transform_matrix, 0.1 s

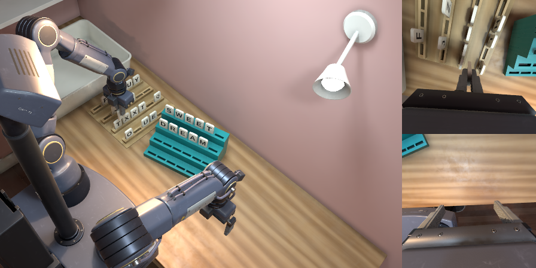R 261 -320 281, 0 0 -100, 0 -100 0, 110. L 417 270 131, 0 0 -100, 15 -99 0, 7. Base. Camera -168 -573 1342, 48 36 -80, 66 -74 6
right matrix: 1.000 0.000 -0.002 0.261 0.000 -1.000 -0.001 -0.320 -0.002 0.001 -1.000 0.281; gripper: 0.110
left matrix: 0.988 0.155 0.003 0.417 0.155 -0.988 0.004 0.270 0.003 -0.004 -1.000 0.131; gripper: 0.007
base: 0.000 0.000 0.000

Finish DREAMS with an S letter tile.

right matrix: 1.000 0.000 -0.001 0.261 0.000 -1.000 0.001 -0.321 -0.001 -0.001 -1.000 0.281
left matrix: 0.896 0.445 -0.002 0.426 0.445 -0.896 -0.003 0.205 -0.004 0.002 -1.000 0.152; gripper: 0.000
